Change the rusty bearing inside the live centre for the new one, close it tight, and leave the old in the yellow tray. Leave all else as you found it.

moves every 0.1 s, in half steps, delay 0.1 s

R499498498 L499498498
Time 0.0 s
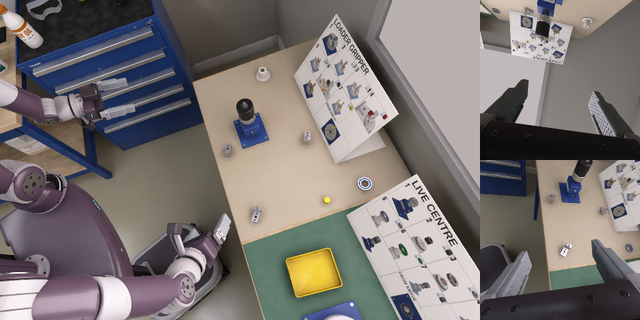C566 R450697286510573567588462529094e410595242 L387681384589529536462500593094e331600341

B503502499
B509506497
B519511494
B528516491
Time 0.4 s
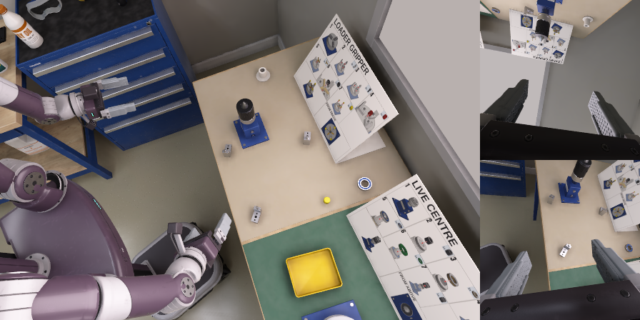C566 R451697287511573567588461528094e410595244 L388680386589529536463500593094e332600343

R503502512 B537521488
B544526485
B551529483
B555532482
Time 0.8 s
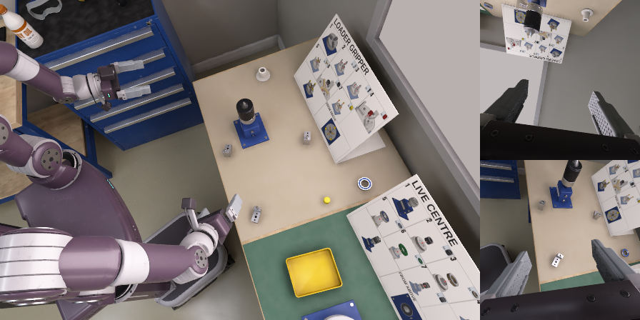C566 R459697301513573567589462525094e416595258 L400681402590529532466500594094e341600359

B558533481
B559534481
B559534481
B558533481
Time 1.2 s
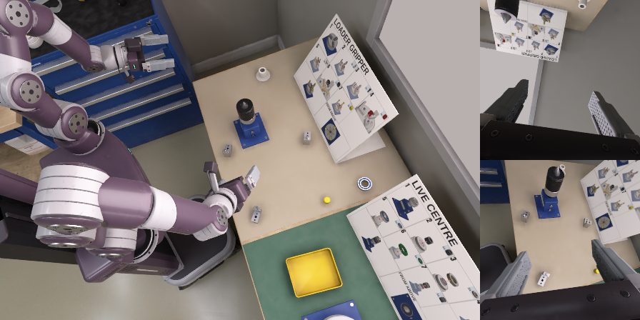C566 R471697321517573566590462520094e425595279 L418681425592529527471500596094e356600385

B554530483
L497498497 B549528484
B541524486
B533520489
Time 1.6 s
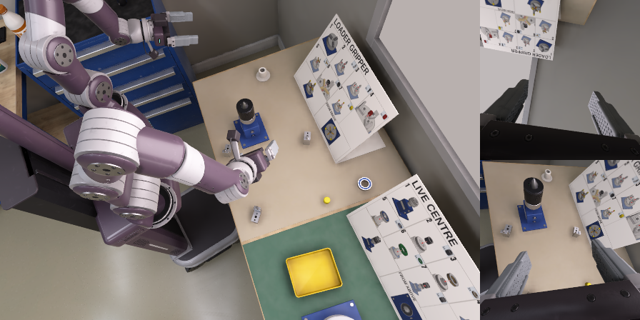C566 R484697339520574565591462515094e436595299 L436682446593529523476500597094e372600409

B525515492
B516509495
hold
hold
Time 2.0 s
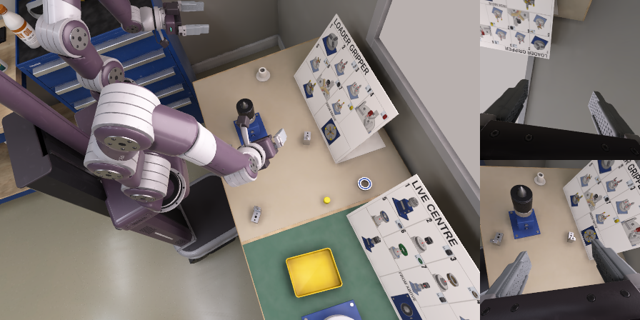C566 R489697346521574564591462513094e441595309 L443682454593529521478500598094e380600420

hold
hold
hold
L504502501502500501500
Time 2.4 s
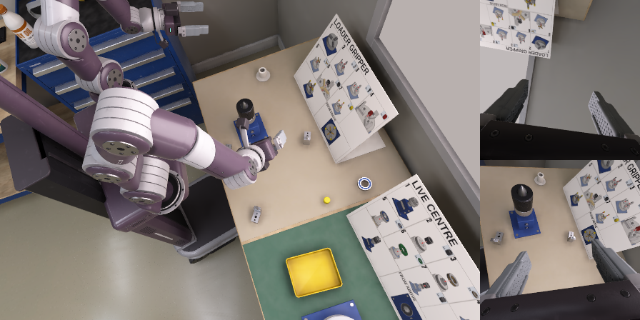C566 R489697345522573564591462513094e441595309 L443681453594529521478500598094e380600420

L515508486519506509500
L529518468539510521500
L548528446558516532500
L560536430568520540500e543498450
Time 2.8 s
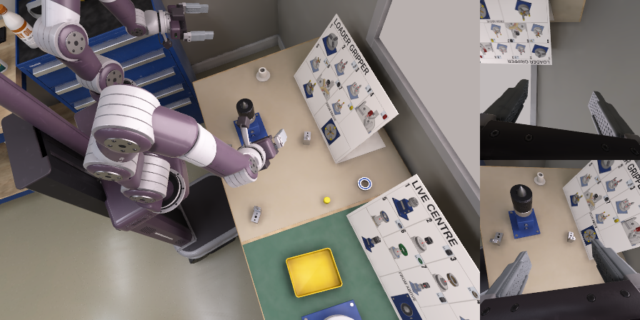C566 R489697346522574564591462513094e441595309 L448684449591534522484479597094e382600417

L564540419567522544500e544498447
L558542414559522544497e544498445
L549542411546530550500
L541542411537540556500
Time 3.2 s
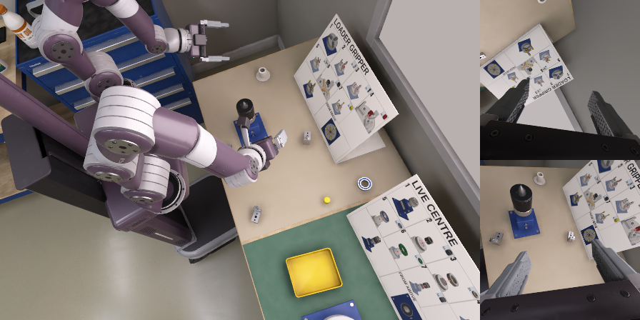C566 R489697345522574564591462513094e441595309 L461693432582549528511437577091e391600406

L531540413533556562500
L521536424529564563500
L511524447521552550500
L504514466512534532500
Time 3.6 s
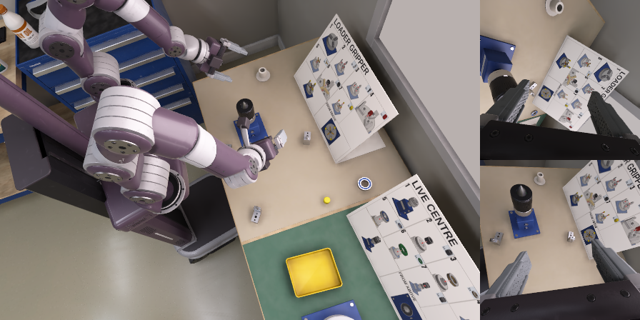C566 R489697345522573564591462513094e441595309 L467701416563576515564438546091e396598400

L502510475508526521500
L502508477505524519500
L502508477505524519500
L502508477507524519500
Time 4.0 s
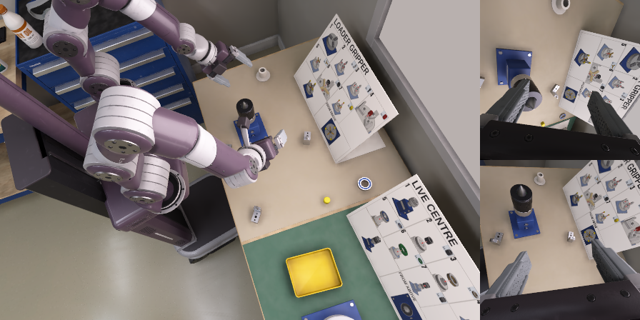C566 R489697345522573564591462513094e441595309 L468703410552585509581448528091e399598398

L501508481506520515500
L499506490502510508500
hold
L496500499498500501497
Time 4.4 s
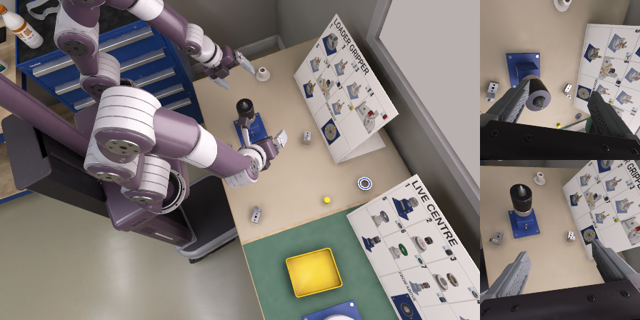C566 R489697345521573564591462513094e441595309 L468705407544589507588455517091e404597398

L498500499501504504500
L497502490502512508500
L500504484501518510500
L500506484501520512500
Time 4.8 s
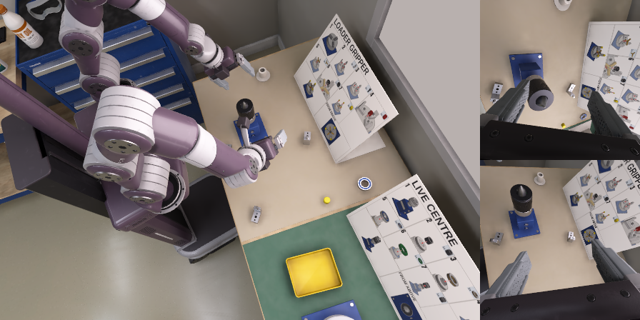C566 R489697345522573564591462513094e441595309 L468705406541591506590458511090e405596398

L500508484501520512500
L498506484501518512500
L496504485503518512500
L498504486503518512500
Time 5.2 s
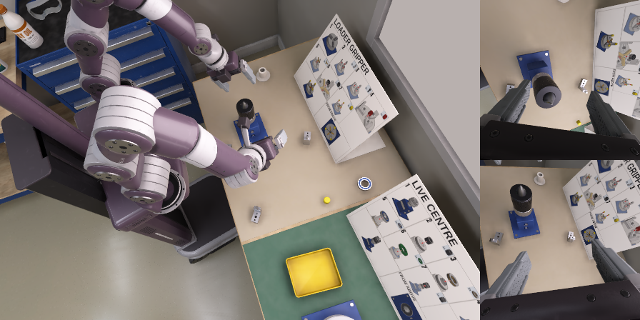C566 R489697345521573564591462513094e441595309 L468707403533594502594467498088e408597397

L498504486504518514500
L498508476503528520500
L498518459505552534500
L498520453506562540500
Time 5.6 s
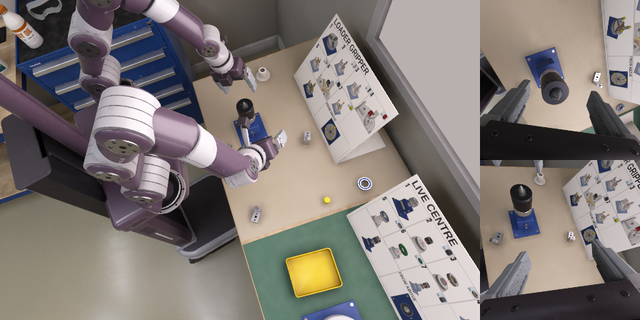C566 R489697345522573564591462513094e441595309 L468709398520598500596480479088e411599396

L499514463504550532500
L498508478503530520500
L497502490500512508500
L496500499
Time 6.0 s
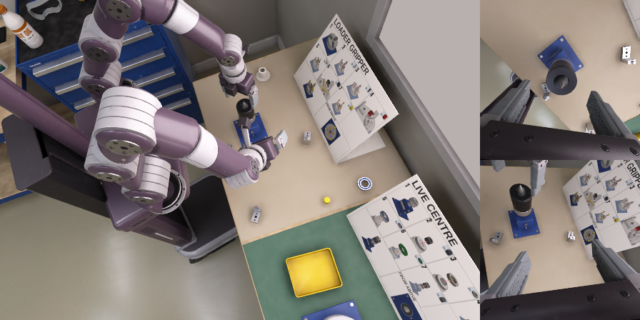C566 R489697345521573564591462513094e441595309 L469712391499600500586501449088e420605392

hold
R496498501
hold
hold
L496496499
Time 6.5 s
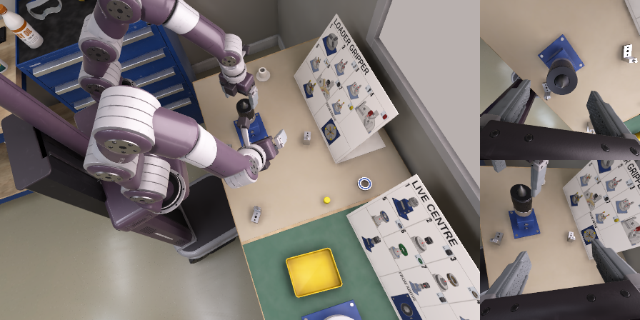C566 R489697345521573564591462513094e441595309 L469712391499600500586500449088e421605392

hold
hold
hold
hold
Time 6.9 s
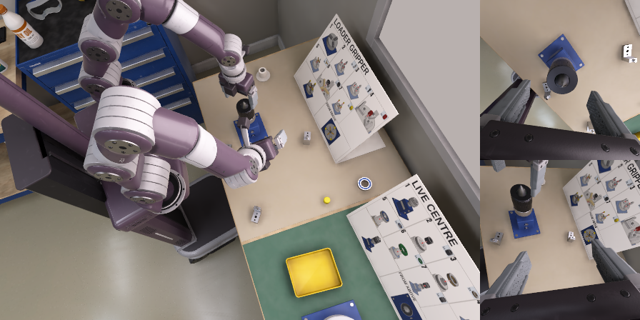C566 R489697345521573564591462513094e441595309 L468712391499600500586500449088e420605392

L499516502500500500497
L501532504499500498493
L503548505
L503556505501500498497
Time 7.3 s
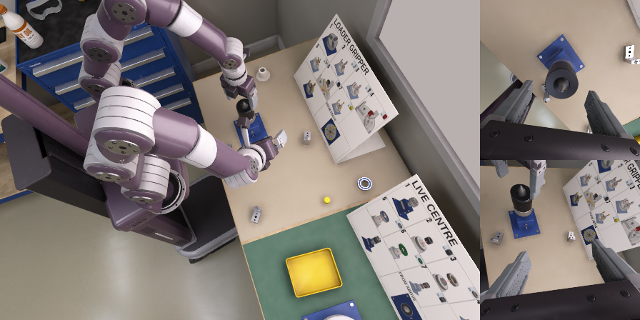C566 R489697345521573564591462513094e441595309 L469716392500600500586500449081e422607392

L501558504
L499554502
L496542501500500500500
L496530501
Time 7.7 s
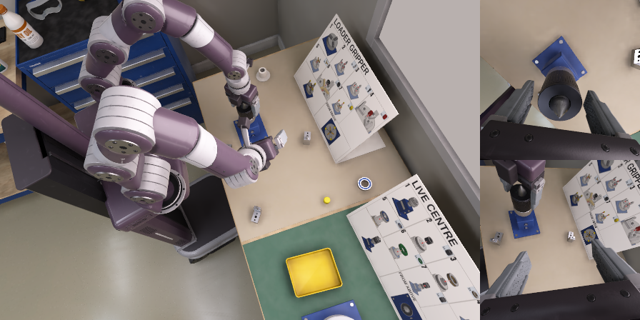C566 R489697345521573564591462513094e441595309 L470729392500600500586500449078e429614392

L498514501
L498504501499500498497
hold
L496498501500500500460
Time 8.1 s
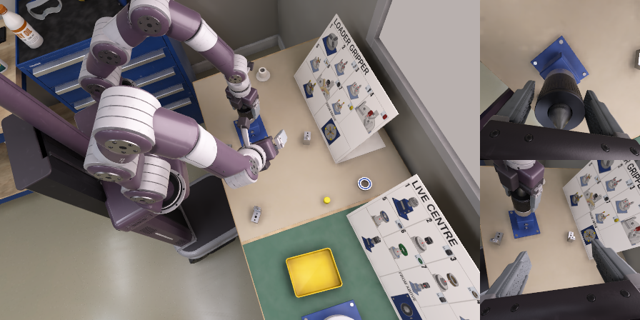C566 R489697345521573564591462513094e441595309 L470732392500600500586500449075e431617392

L498498501500500500460
L498498501500500500490
L498498501500498500490
L498498501500498500490
hold
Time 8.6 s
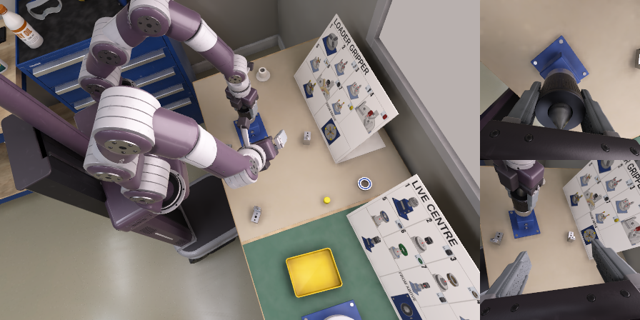C566 R489697345521573564591462513094e441595309 L470732392500600500586500449058e431617392

hold
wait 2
L499498502500454500500
L499498502500408500500
L499498502500386500500
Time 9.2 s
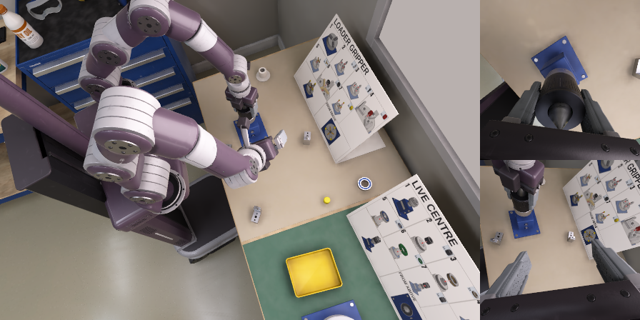C566 R489697345521573564591462513094e441595309 L470732392500600500595500468058e431617392

L499498502500384500500
L499498502500384500500
L499498502502384499500
L499498502502384499500
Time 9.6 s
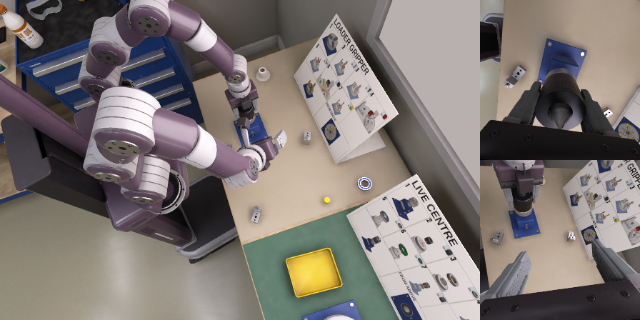C566 R489697345521573564591462513094e441595309 L469732392500600500587500549058e431617393

L499498502502386499500
L499498502502386499500
L499498504502384499500
L499498504502386499500
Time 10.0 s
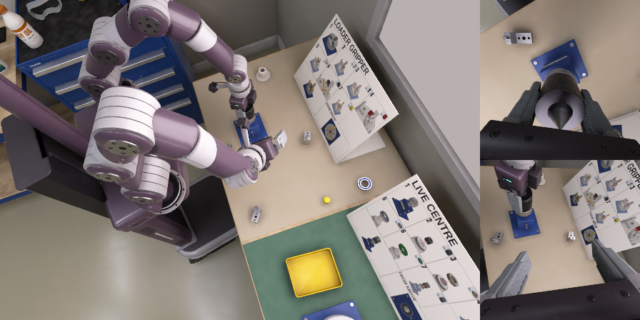C566 R489697345521573564591462513094e441595309 L469732392500600500522500598058e431617392

L499498504502386499500
L499498504502384499500
L499498504502384499500
L499498504502386499500
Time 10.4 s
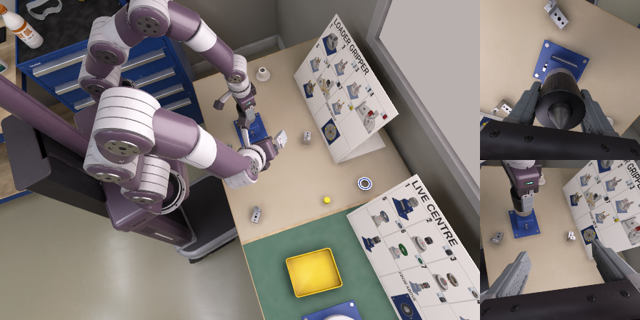C566 R489697345521573564591462513094e441595309 L470732392500600500442500581058e431617392

L499498504500386500500
L499498504500386500500
L497498505500386500500
L497498505500386500500
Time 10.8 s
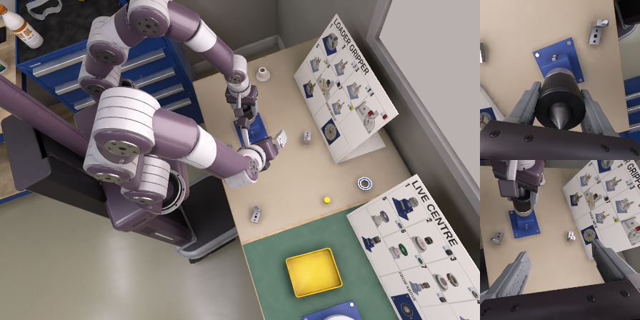C566 R489697345521573564591462513094e441595309 L470731392500600500401500512058e431617392

L497498505500384500500
L497498503500384500500
L497498503500386500500
L497498503500386500500
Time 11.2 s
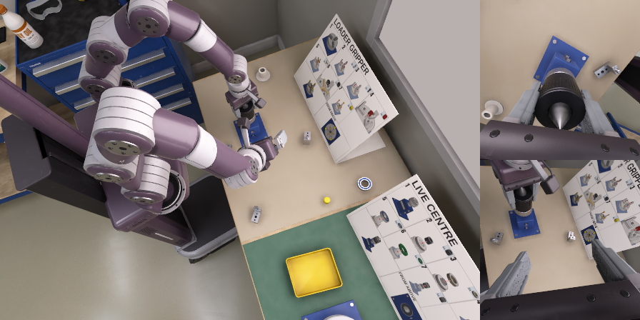C566 R489697345521573564591462513094e441595309 L470731392500600500425500434058e431617392

L497498503500394500500
L497498503500432500500
L497498503500474500500
L497498503500494500500
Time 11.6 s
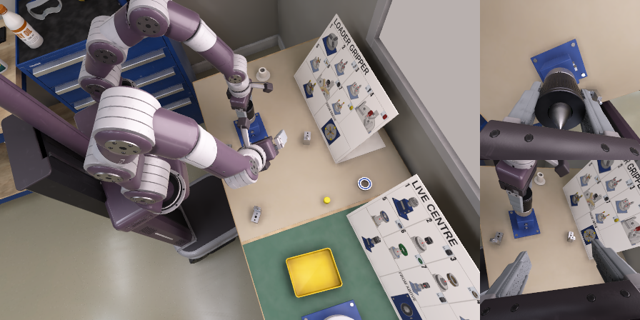C566 R489697345521573564591462513094e441595309 L470731392500600500475500403058e431617392

hold
hold
L497498503500500500510
hold
hold
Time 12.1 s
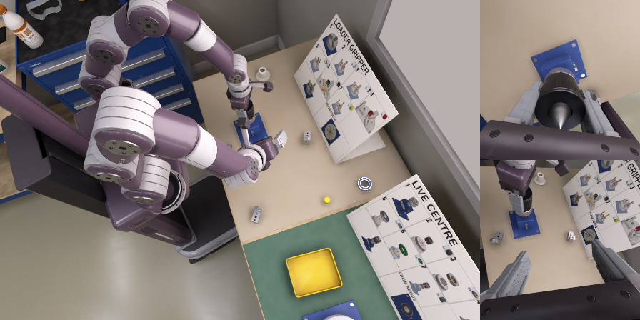C566 R489697345521573564591462513094e441595309 L470731392500600500476500403063e431617393

hold
L498498501500508500500
L498498499500546500500
L498498501500588500500
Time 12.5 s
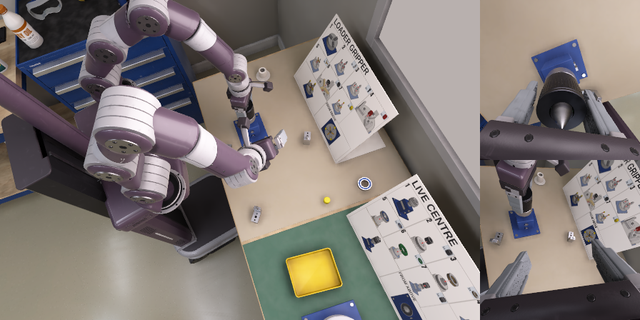C566 R489697345521573564591462513094e441595309 L470731392500600500474500403068e431617393

L496498501500608500500
L496498501500612500500
L498498501500614500500
L498498501500614500500
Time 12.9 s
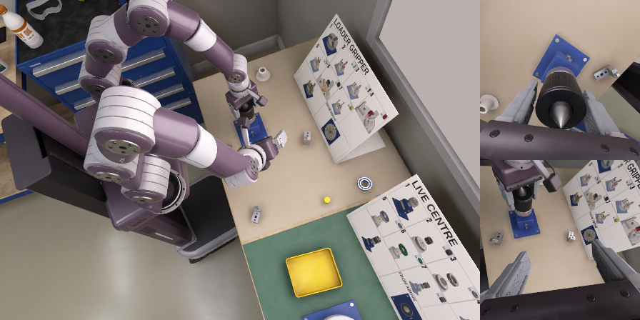C566 R489697345521573564591462513094e441595309 L470731392500600500417500444068e430617392

L498498499498614501500
Re498500501 L498498499498614501500e506496500
L498500501500612500500
L496500501500612500500
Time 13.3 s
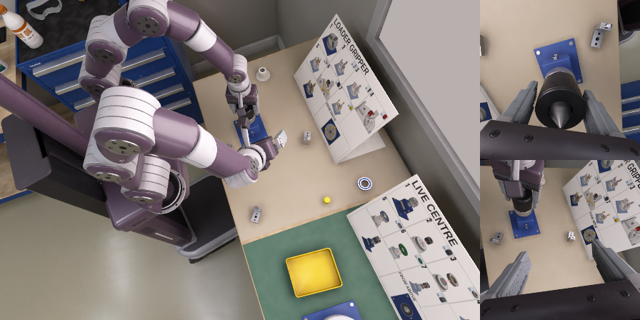C566 R489697345521573564591462513094e441595309 L470731392500600500403500525068e431617392

L496500501498614501500
L496498501498614501500
L496498501500614500500
L496498501500612500500
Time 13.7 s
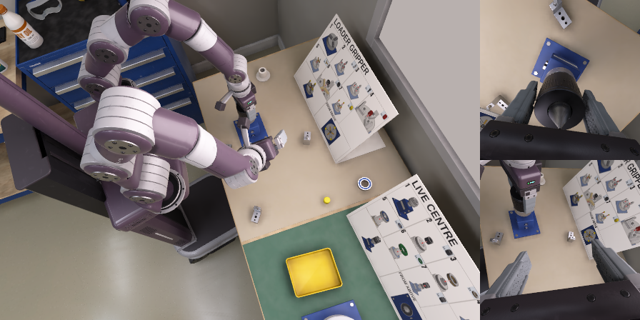C566 R489697345521573564591462513094e441595309 L470731392500600500453500588068e431617392

L498498501500612500500
L498498501500614500500
L498498501500614500500
L498498501500614500500
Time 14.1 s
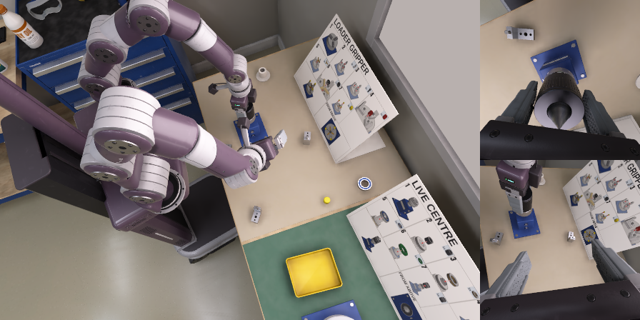C566 R489697345521573564591462513094e441595309 L470731392500600500533500594068e431617392

L496498501500614500500
L496498501500612500500
L498500501500612500500
L499500502500614500500
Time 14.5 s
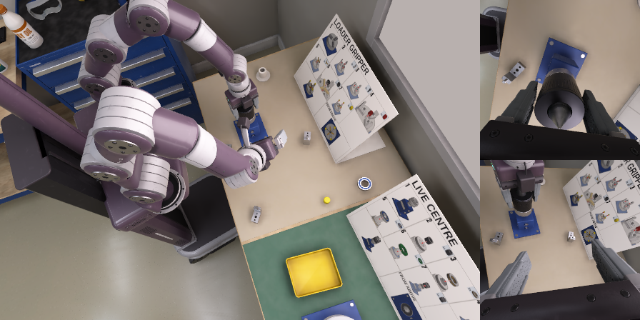C566 R489697345521573564591462513094e441595309 L470731392500600500592500538068e431617392

L498498501500614500500
L498498501500606500500
L498498501500568500500
hold
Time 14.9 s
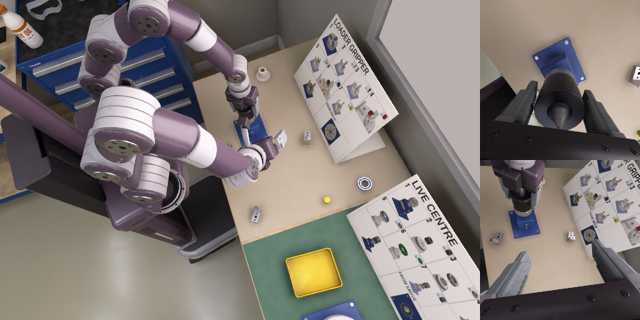C566 R489697345521573564591462513094e441595309 L470731392500600500591500459068e431617392

hold
L496498501500500500460
L496498501500500500460
L496498501500498500460
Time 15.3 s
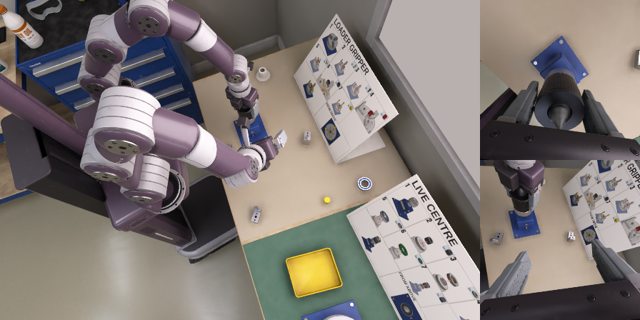C566 R489697345521573564591462513094e441595309 L470731392500600500586500449058e431617392

L496498501500498500490
L496498501500492500490
L496498501500454500490
L496498501500412500500
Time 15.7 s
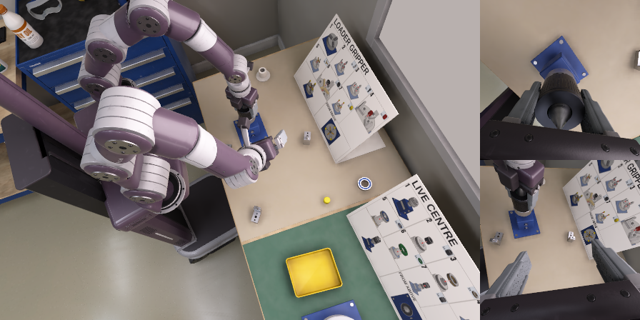C566 R489697345521573564591462513094e441595309 L470731392500600500587500451058e431617392

L496498501500392500500
L498498501500388500500
L498498501500386500500
L498498501500386500500
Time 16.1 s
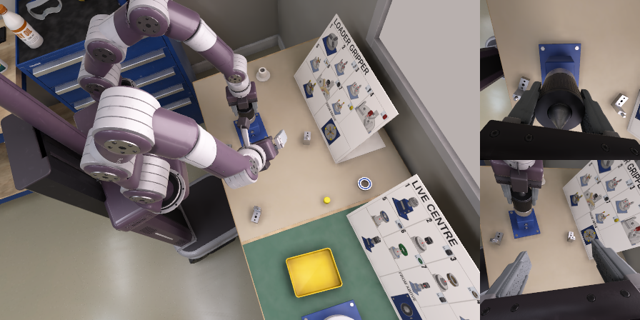C566 R489697345521573564591462513094e441595309 L470731392500600500598500521058e431617392

L498498501500386500500
L498498501500386500500
L498498501502386499500
L501498502502386499500
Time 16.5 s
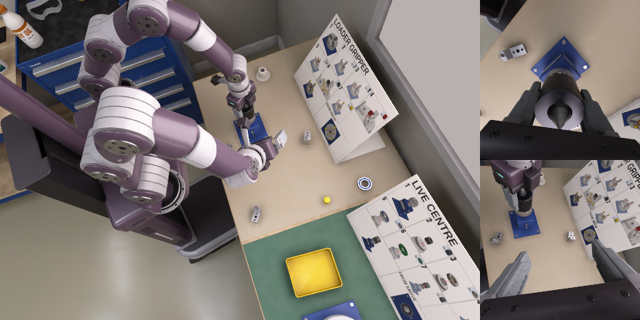C566 R489697345521573564591462513094e441595309 L469731392500600500550500587058e431617392

L501498502502386499500
L501498502502386499500
L501498502502386499500
L501498502502386499500
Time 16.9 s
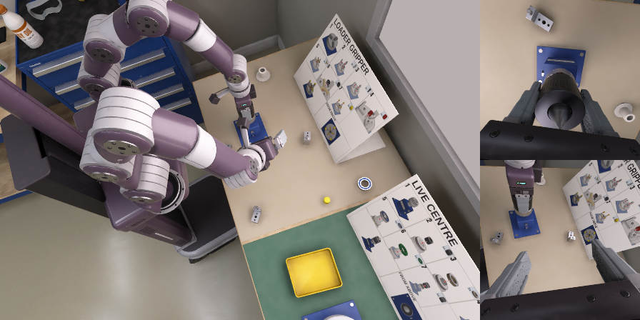C566 R489697345521573564591462513094e441595309 L469731392500600500469500595058e431617392

L501498504502388499500
L499498504502386499500
L499498504502386499500
L499498504502388499500
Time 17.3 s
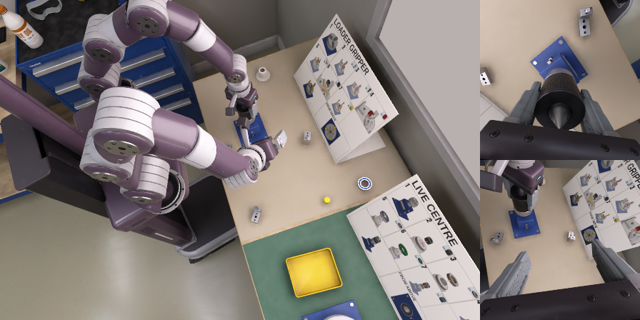C566 R489697345521573564591462513094e441595309 L470731392500600499409501540058e430617392

L499498504502388501500
L499498504502386501500
L497498505500386500500
L497498505500386500500
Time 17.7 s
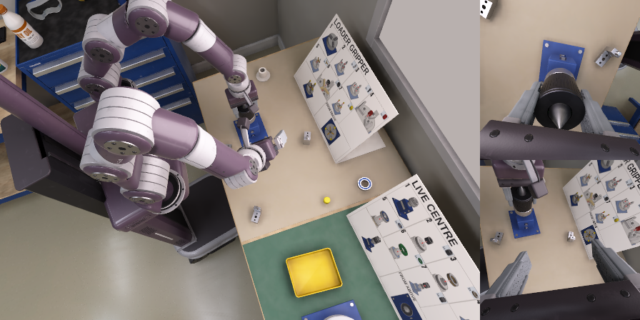C566 R489697345521573564591462513094e441595309 L470731392501600500409500460058e430617392

L497498505500386500500
L497498505500394500500
L497498503500432500500
hold
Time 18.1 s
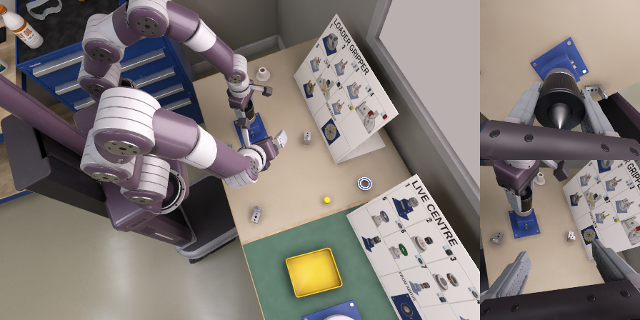C566 R489697345521573564591462513094e441595309 L470731392500600500467500406058e430617392

L497498503
hold
L497498503500500500510
hold
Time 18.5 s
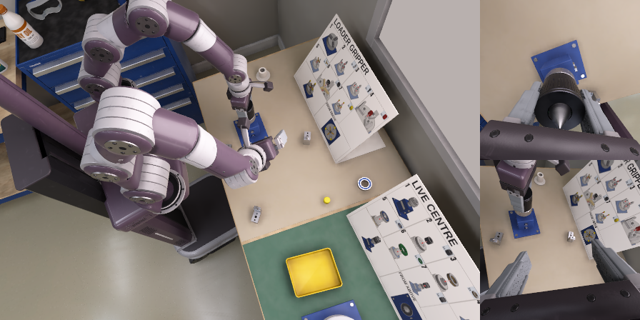C566 R489697345521573564591462513094e441595309 L470731392500600500478500402058e430617392

hold
hold
L498498499500508500500
L496498499500544500500
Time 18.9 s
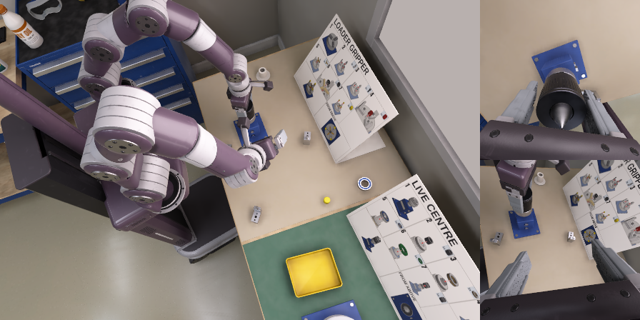C566 R489697345521573564591462513094e441595309 L470731392500600500478500403068e430617393

L496498501500582500500
L498498501500602500500
L498498501500606500500
L498500501500606500500
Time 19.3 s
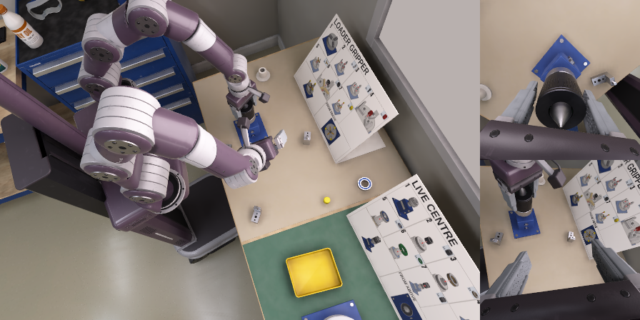C566 R489697345521573564591462513094e441595309 L470731392500600500427500432068e430617392

L496498501498604501500
L496498501498604501500
L498498501500604500500
L498498501500606500500
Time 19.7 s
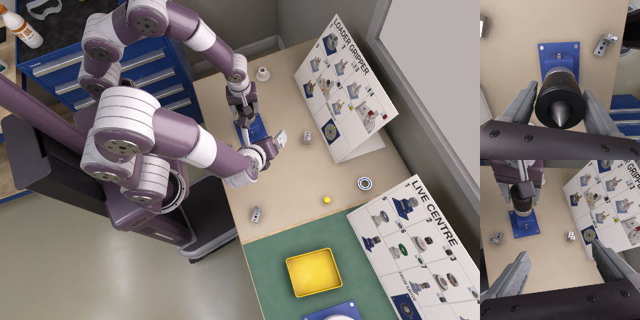C566 R489697345521573564591462513094e441595309 L470731392500600500400500502068e430617392

L498498501500606500500
L496498501500604500500
L496500501498606501500
L496500501498604501500
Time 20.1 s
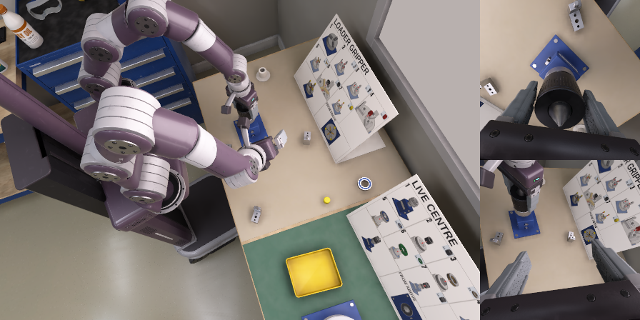C566 R489697345521573564591462513094e441595309 L470731392500600500430500571068e430617392

L498498501500604500500
L498498501500604500500
L496498499500606500500
L496498501500606500500
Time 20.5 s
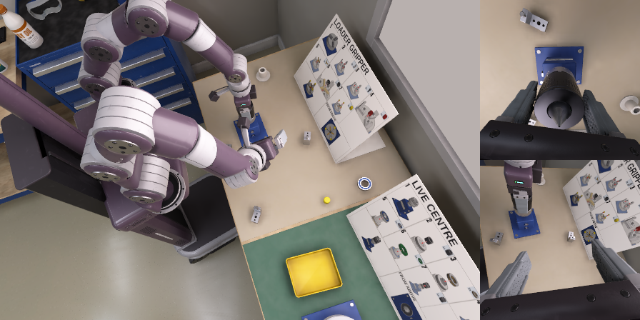C566 R489697345521573564591462513094e441595309 L470731392500600500500500600068e430617392

L496498501500604500500
L498498501500604500500
L498498501500604500500
L498500501500606500500
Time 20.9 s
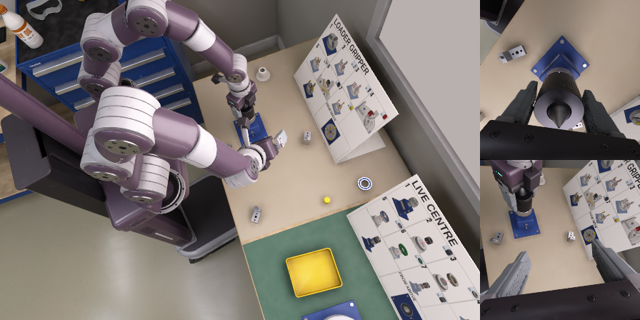C566 R489697345521573564591462513094e441595309 L470731392500600500569500572068e430617392

L496498501500606500500
L496498501500604500500
L498498501500604500500
L498498501500604500500
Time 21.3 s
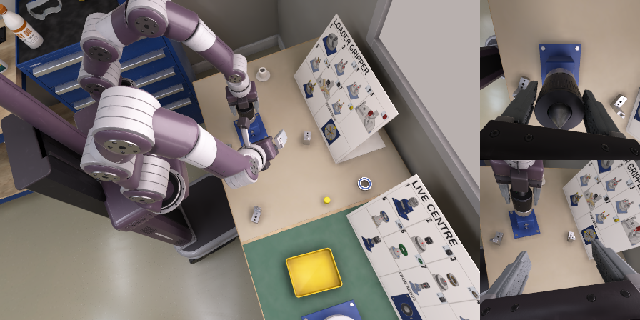C566 R489697345521573564591462513094e441595309 L470731392500600500600500503068e430617392

L498498501500598500500
L498498501500562500500
L498498501500524500500
hold
